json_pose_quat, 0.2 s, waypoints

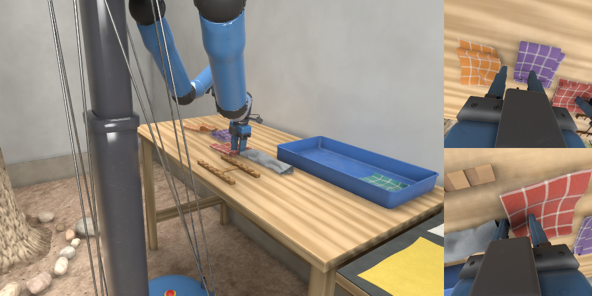R 453 210 15, 0 10 -99, 0 99 10, 44. L 555 493 122, 17 5 -98, 0 -100 -5, 44. Base. Camera -333 -860 478, 52 79 -32, 84 -55 1
{"right": {"position": [0.453, 0.210, 0.015], "rotation": [0.002, -0.001, -0.999, -0.051], "gripper": 0.044}, "left": {"position": [0.555, 0.493, 0.122], "rotation": [0.027, -0.996, 0.003, -0.085], "gripper": 0.044}, "base": [0.000, 0.000, 0.000]}

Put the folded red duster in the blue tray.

{"right": {"position": [0.453, 0.213, 0.015], "rotation": [0.002, -0.001, -0.998, -0.060], "gripper": 0.035}}
